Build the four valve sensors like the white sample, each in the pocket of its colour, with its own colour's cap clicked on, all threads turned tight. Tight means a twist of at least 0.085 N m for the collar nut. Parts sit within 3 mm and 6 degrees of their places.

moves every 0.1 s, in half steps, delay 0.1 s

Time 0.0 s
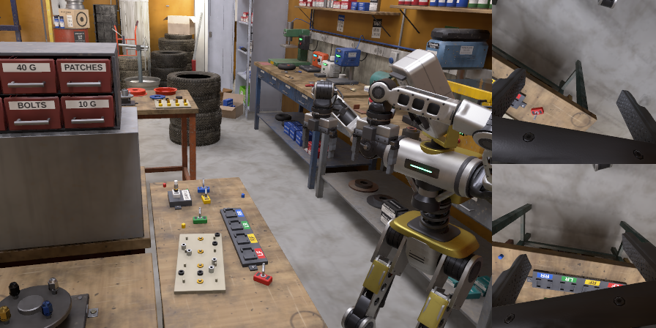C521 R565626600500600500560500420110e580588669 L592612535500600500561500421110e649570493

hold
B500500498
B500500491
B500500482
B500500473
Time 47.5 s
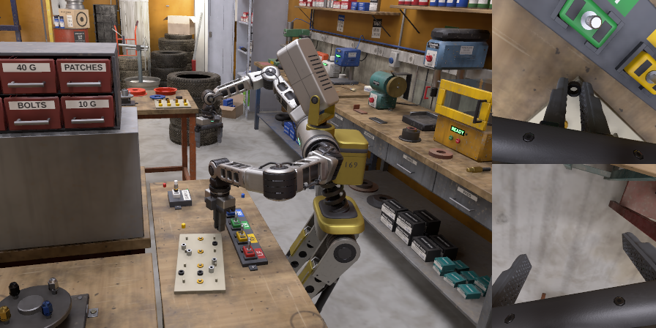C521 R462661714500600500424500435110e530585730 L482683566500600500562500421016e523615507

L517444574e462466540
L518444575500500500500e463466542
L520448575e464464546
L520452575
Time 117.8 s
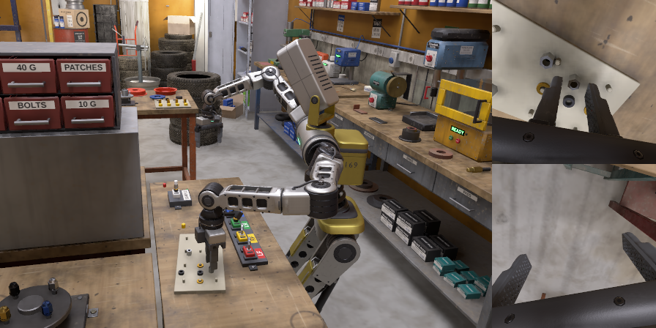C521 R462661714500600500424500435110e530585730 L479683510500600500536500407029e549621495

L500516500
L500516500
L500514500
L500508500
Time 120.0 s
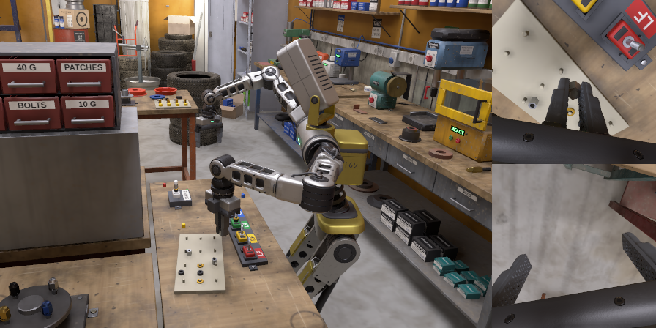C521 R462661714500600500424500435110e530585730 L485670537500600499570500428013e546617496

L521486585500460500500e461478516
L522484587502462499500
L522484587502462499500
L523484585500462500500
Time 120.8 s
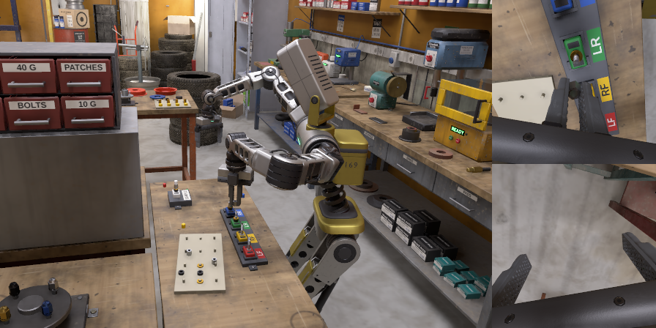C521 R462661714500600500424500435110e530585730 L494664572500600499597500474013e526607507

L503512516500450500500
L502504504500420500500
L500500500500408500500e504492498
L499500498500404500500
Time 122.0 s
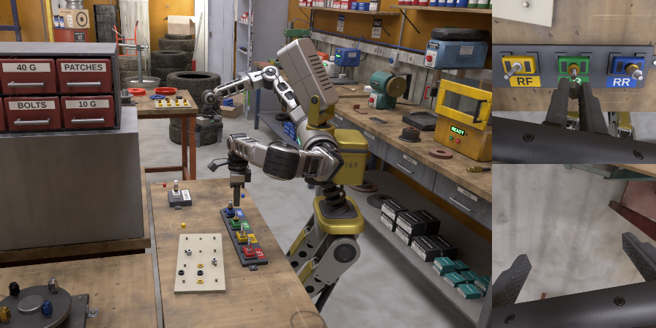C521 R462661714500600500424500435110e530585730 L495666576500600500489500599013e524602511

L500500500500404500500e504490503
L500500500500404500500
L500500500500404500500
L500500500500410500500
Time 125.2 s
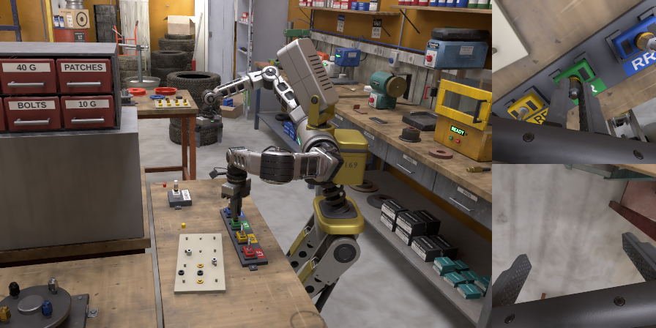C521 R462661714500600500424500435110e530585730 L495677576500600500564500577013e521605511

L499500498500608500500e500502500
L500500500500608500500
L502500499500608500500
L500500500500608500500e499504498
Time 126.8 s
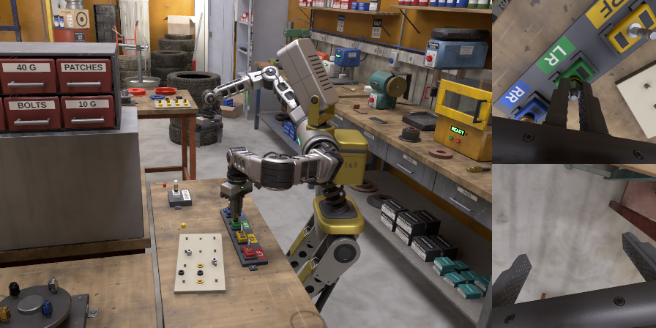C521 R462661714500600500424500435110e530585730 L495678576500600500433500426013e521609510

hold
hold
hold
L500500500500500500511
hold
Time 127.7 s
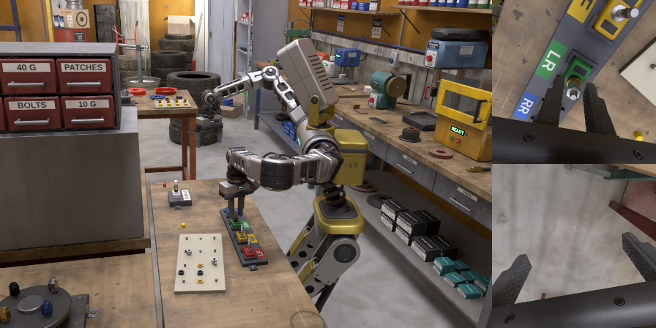C521 R462661714500600500424500435110e530585730 L495678576500600500417500444024e521609510

L502500499498404501500e499492503
L502500499498396501500
L500500500500396500500
L500500500502394499500e501496502
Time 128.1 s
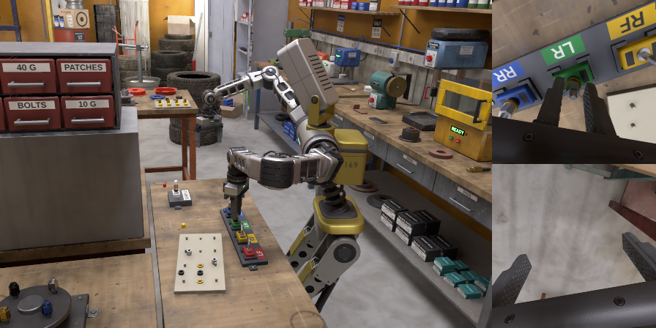C521 R462661714500600500424500435110e530585730 L495678576499600500473499404024e521608510

L500500500500394500500
L500500500500394500500
L500500500500394500500e501494502
L500500500500394500500
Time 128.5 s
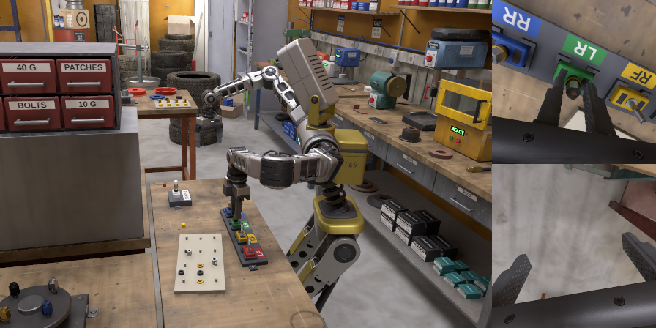C521 R462661714500600500424500435110e530585730 L495678576500600500551500414024e521608510

L500500500500396500500
L500500500500396500500e499494503
L500500500500394500500
L500500500500394500500
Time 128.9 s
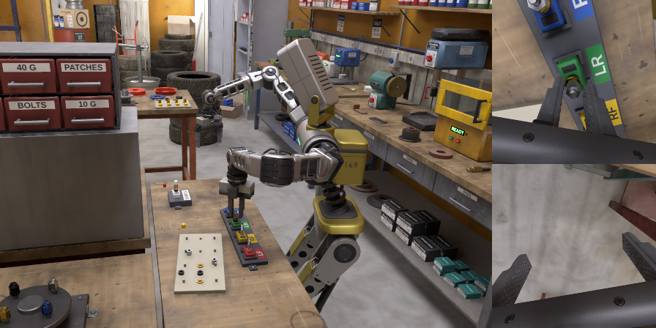C521 R462661714500600500424500435110e530585730 L495678576500600500594500467024e521607511

L500500500500394500500e501494502
L500500500500394500500
L500500500500396500500
L500500500500396500500e499496503
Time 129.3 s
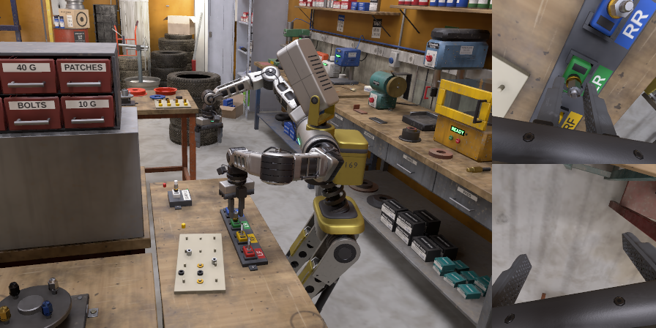C521 R462661714500600500424500435110e530585730 L495678576500600500589500546024e521606511

L500500500499394498500
L500500500500394500500
L500500500500394500500e503490501
L500500500500394500500
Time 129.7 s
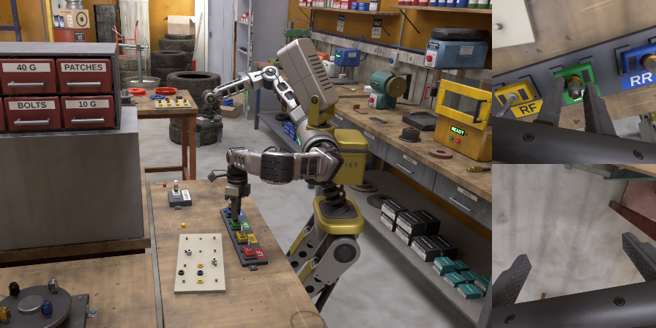C521 R462661714500600500424500435110e530585730 L495678576500600500529500596024e521605511

L500500500500394500500
L500500500500396500500
L500500500499396498500e498490505
L500500500499394498500
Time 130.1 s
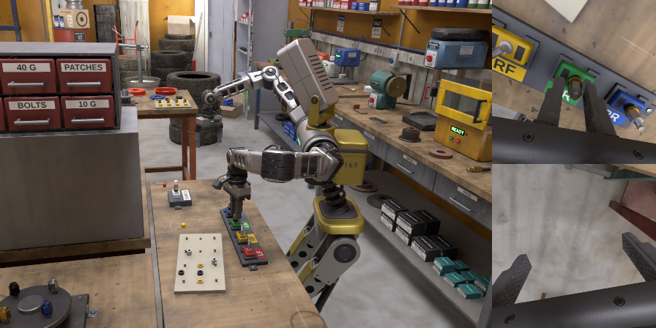C521 R462661714500600500424500435110e530585730 L495678576500600500443500582024e522604511

L500500500500418500500
L500500500500462500500
L500498500500490500500
hold
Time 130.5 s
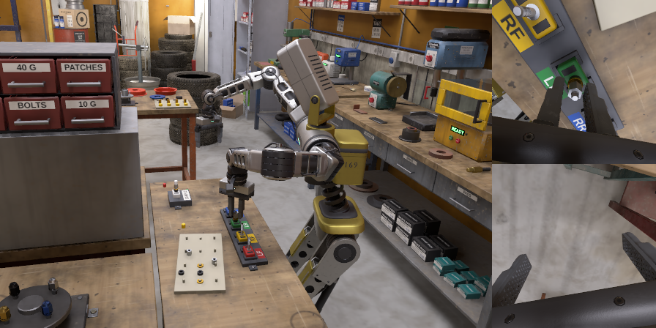C521 R462661714500600500424500435110e530585730 L495678576500600500411500546024e522603512

L500500500500502500476
hold
L500500500500500500500
hold
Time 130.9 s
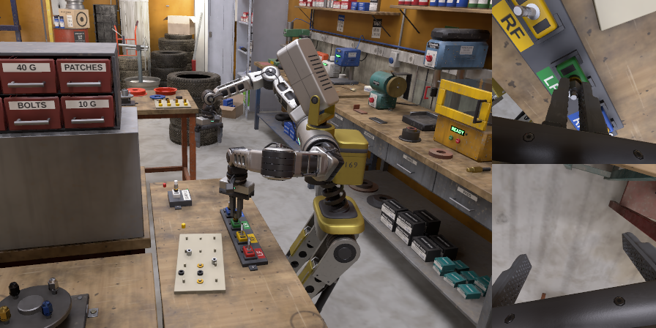C521 R462661714500600500424500435110e530585730 L495677576500600500412500547013e522603512

L500502500500508500500
L500502500500524500500
L500502500500550500500
L500502500500580500500e498502501
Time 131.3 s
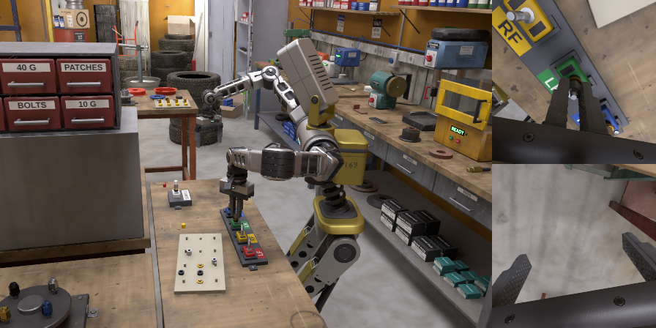C521 R462661714500600500424500435110e530585730 L495678576500600500416500554013e522603512

L500502500500596500500
L500502500501602502500
L500502500501602502500e501504497
L500502500500602500500
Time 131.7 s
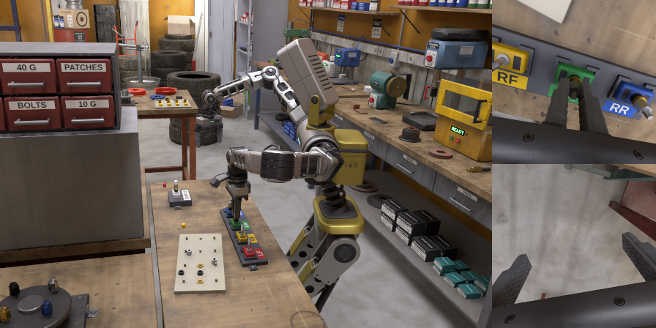C521 R462661714500600500424500435110e530585730 L495678576500600500478500598013e521604511

L500502500500604500500
L500502500502604499500e500504500
L499502498502602499500
L500502500500602500500
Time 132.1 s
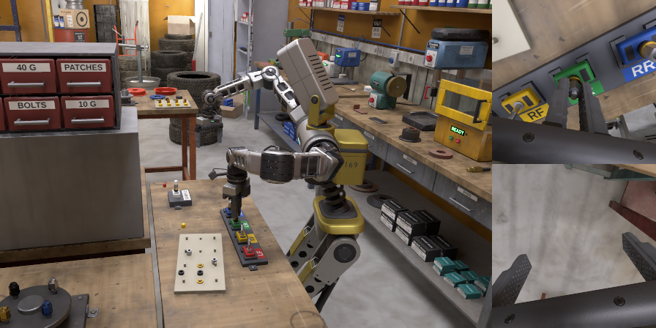C521 R462661714500600500424500435110e530585730 L495678576501600500553500585013e521605511

L500502500500602500500
L500502500500604500500e501500497
L499502498502604499500
L499502498500602500500
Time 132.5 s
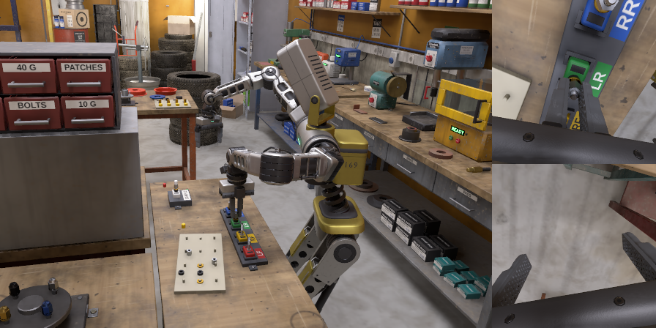C521 R462661715500600500424500435110e530585730 L495678576500600499598500522013e521606511

L499502498500602500500e499506498
L500502500500602500500
L500502500500602500500e501500497
L500502500500604500500
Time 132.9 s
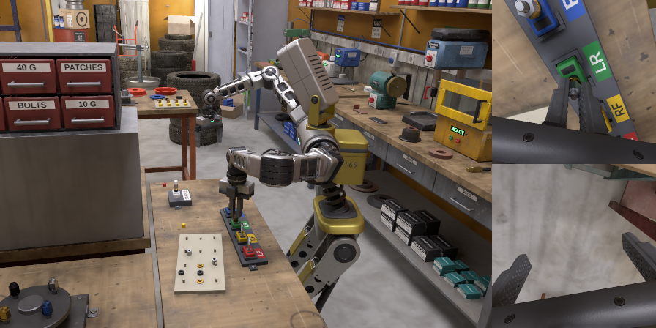C521 R462661714500600500424500435110e530585730 L495678576500600499585500447013e521607511

L500502500500604500500
L500502500502602499500e503502496
L500502500502602499500
L500502500500602500500
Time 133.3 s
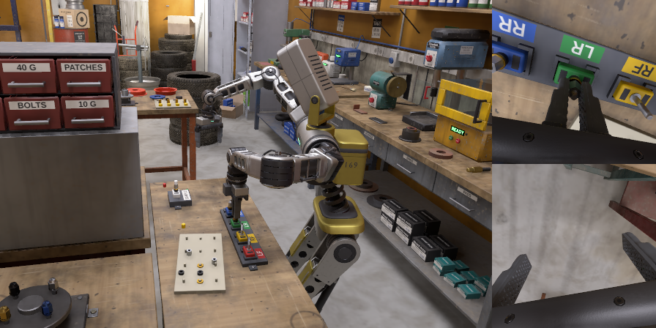C521 R462661714500600500424500435110e530585730 L495678576500600500532500405013e521608510

L500502500500602500500
L500502500500604500500e500500500
L500500500500604500500
L500500500500602500500
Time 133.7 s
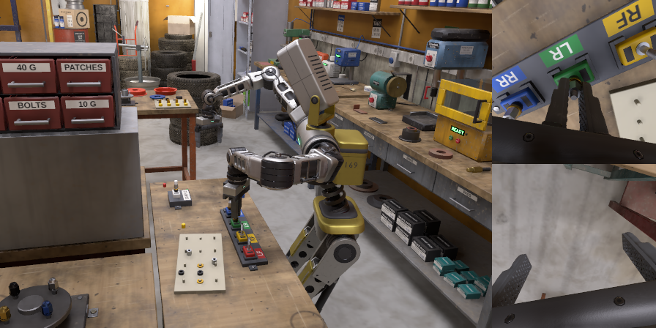C521 R462661714500600500424500435110e530585730 L495678576500600500447500415013e521609510

L500502500500578500500
L500500500500538500500
hold
hold
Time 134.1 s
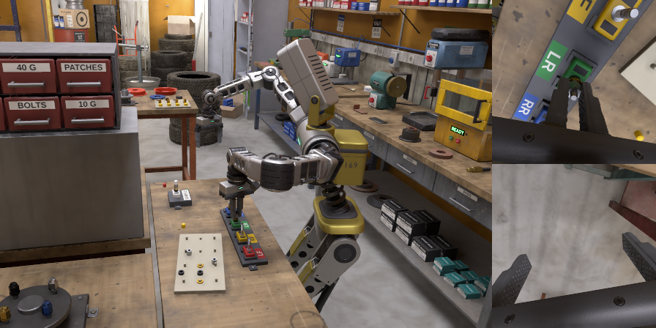C521 R462661714500600500424500435110e530585730 L495678576500600500415500448013e521610510

L500500500500500500511
hold
hold
hold
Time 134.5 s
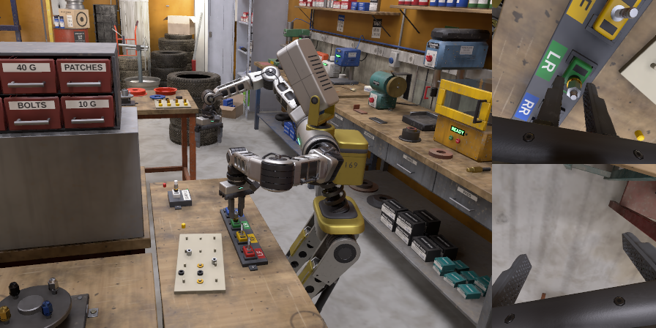C521 R462661714500600500424500435110e530585730 L495678576500600500415500448024e521610510

L500500500500492500500
L500500500500454500500e499492503
L500500500500416500500
L500500500500398500500
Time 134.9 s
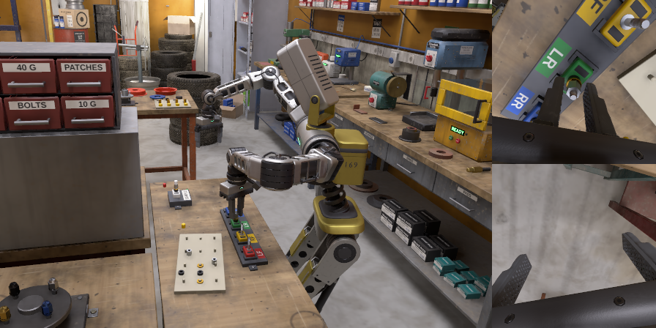C521 R462661714500600500424500435110e530585730 L495678576500600500430500429024e521609510

L500502500500394500500e498496505
L500500500500396500500
L500500500500396500500
L500500500500394500500e499494503
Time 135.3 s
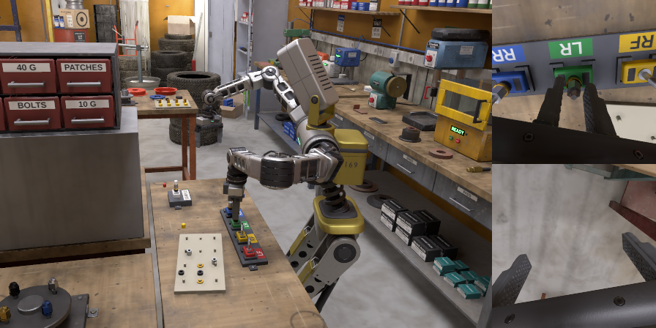C521 R462661714500600500424500435110e530585730 L495678576500600500492500400024e521608510

L500500500500394500500
L500500500500394500500
L500500500499394498500e499494503
L500500500499394498500
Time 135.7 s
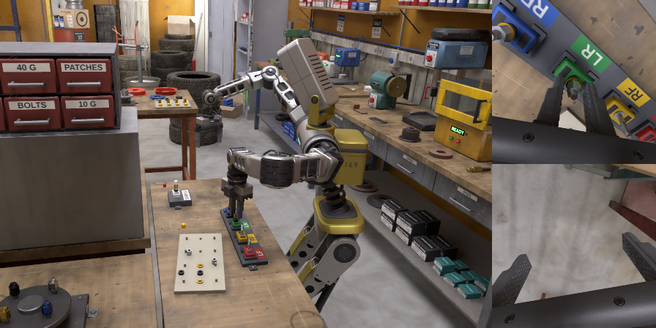C521 R462661714500600500424500435110e530585730 L495678576500600500573500432024e521608510

L500500500500394500500
L500500500500396500500e502492499
L500500500500396500500
L498500501500394500500
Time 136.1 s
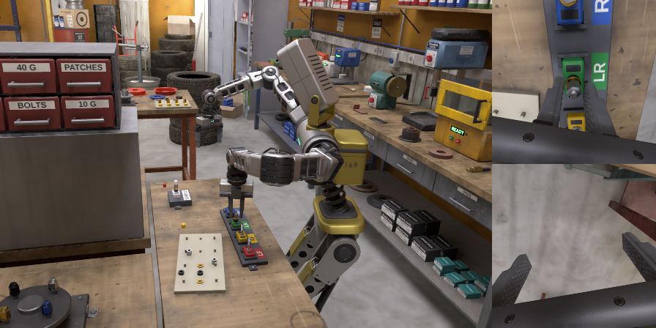C521 R462661714500600500424500435110e530585730 L495678576500600500600500506024e521606511

L500500500500394500500
L500500500500394500500e501492502
L500500500500394500500
L500500500497396499500
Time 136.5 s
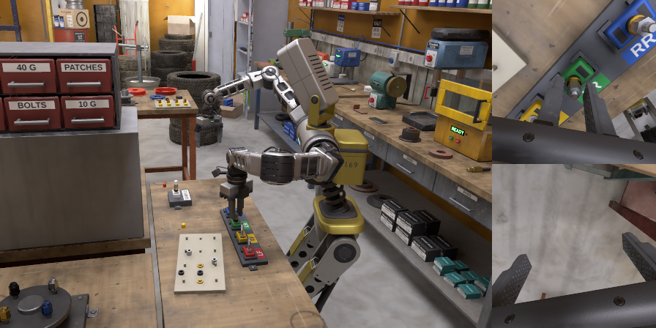C521 R462661714500600500424500435110e530585730 L495678576500600500565500576024e521606511

L500500500499396498500
L500500500500394500500e503492501
L500500500500394500500
L500500500500394500500
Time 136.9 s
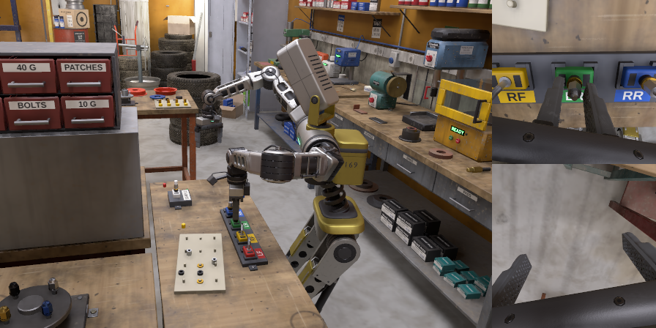C521 R462661714500600500424500435110e530585730 L495678576500600500500500600024e521605511

L500500500500394500500e500492504
L500500500500396500500
L500500500499402498500
L500500500499438498500
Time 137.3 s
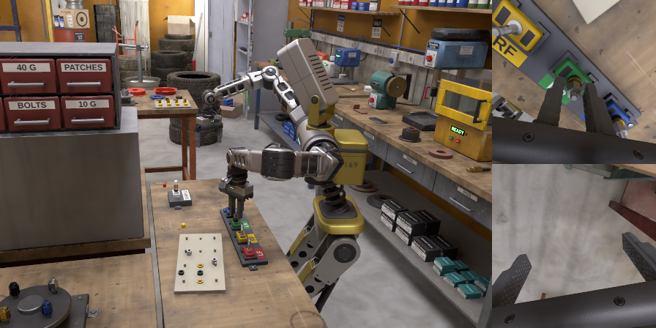C521 R462661714500600500424500435110e530585730 L495678576500600501422500563024e522603512

hold
hold
L500500500500500500476
hold
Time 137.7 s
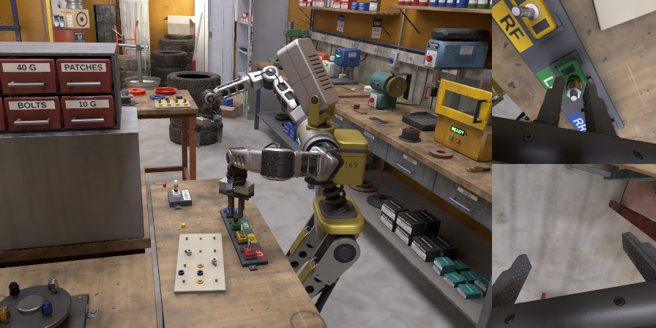C521 R462661714500600500424500435110e530585730 L495678576500600500412500547024e521603512

hold
hold
L500500500500504500500
L500500500500516500500
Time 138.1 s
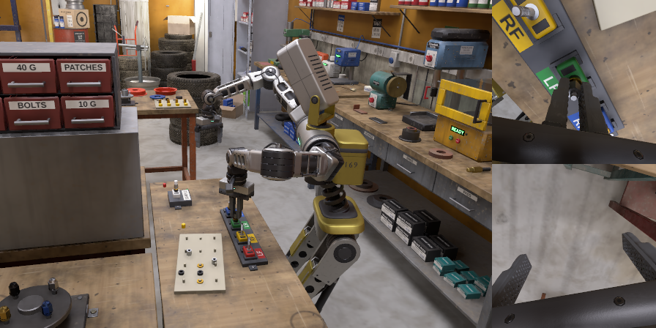C521 R462661714500600500424500435110e530585730 L495678576500600500412500547013e521603512

L500500500501534502500
L500502500501564502500e500502500
L500502500500590500500
L500500500500600500500
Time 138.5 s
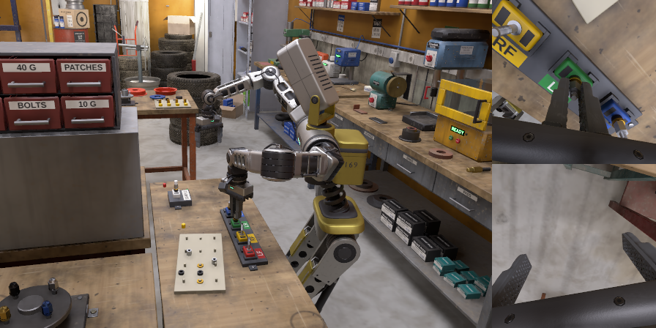C521 R462661714500600500424500435110e530585730 L495678576500600500435500576013e522603511

L500500500500602500500e498504501
L500500500501602502500
L500500500501602502500
L500500500500604500500e498504501
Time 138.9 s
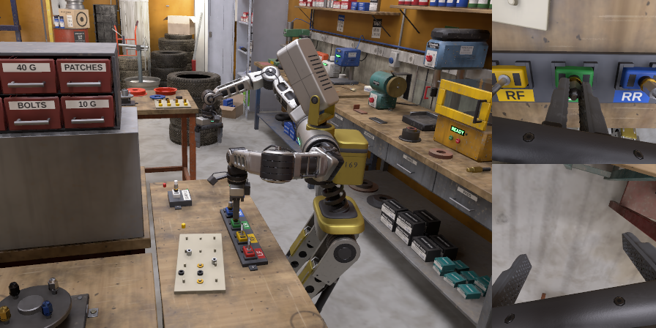C521 R462661714500600500424500435110e530585730 L495678576500600500507500600013e521605511

L500502500500604500500
L500500500500602500500e500500500
L499500498500602500500
L499500498500602500500
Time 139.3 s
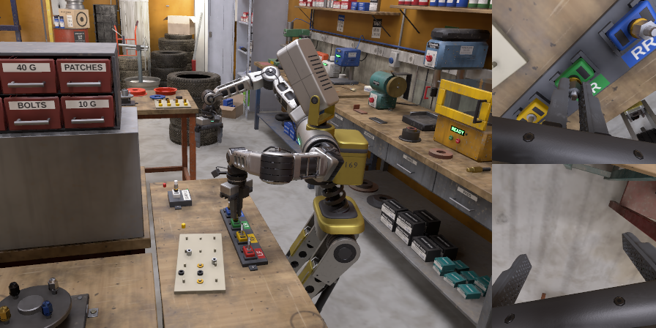C521 R462661714500600500424500435110e530585730 L495678576500600500576500565013e521605511

L500500500500602500500e501500497
L500500500500602500500
L500500500500604500500
L500500500500604500500
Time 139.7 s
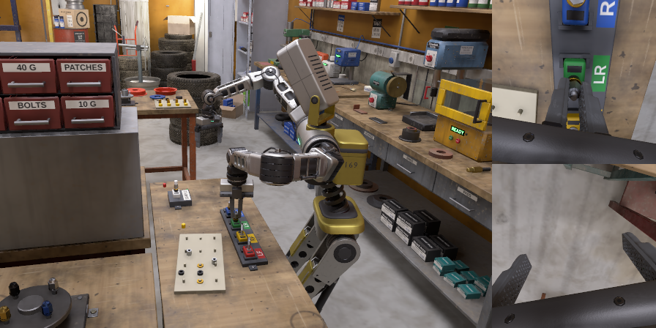C521 R462661714500600500424500435110e530585730 L495678576500600500600500493013e521606511

L500500500500602500500e498504501
L500500500500602500500
L499500498500602500500e502500499
L499500498500602500500
